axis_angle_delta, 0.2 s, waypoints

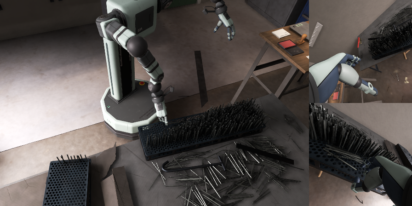R 515 -214 75, 20 24 -95, 72 -69 -2, 22, tips 14 21 91, 12 76 100, 5 36 62, -8 34 55. L 504 221 409, 0 0 -100, -100 0 0, 81, tips 13 10 103, 18 -89 104, 3 -89 105, -11 -90 102. Base. Camera 987 -880 1161, -42 49 -76, 73 68 4

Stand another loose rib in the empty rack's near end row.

right position: 0.1 -0.8 -0.3; rotation: 0.52 -0.73 -0.44 2.3; gripper: 2.0; thumb: 0.0 0.3 0.0; index: 0.0 0.0 0.0; middle: 0.0 0.0 -0.1; ring: 0.0 0.0 0.0
left position: 0.0 0.0 0.0
base: 0.0 0.0 0.0
